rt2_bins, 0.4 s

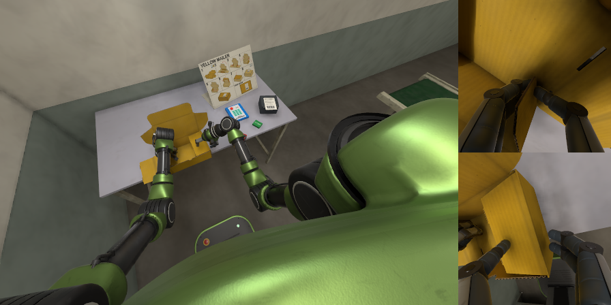R 582 -108 77, 26 24 -94, -19 -94 -29, 61, tips 0 -48 146, 12 30 147, -12 30 147. L 640 98 19, 34 -13 -93, -45 85 -28, 0, tips 0 6 141, 12 -8 145, -12 -7 145. Base. Camera 92 -28 820, 45 -21 -87, -42 -91 0

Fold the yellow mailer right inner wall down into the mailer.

0 122 128 128 137 149 102 146 128 137 127 128 127 127 128 127 127 128 128 127 128 128 128 255 128 128 128 128 128 128 128 128 128 128 128 128
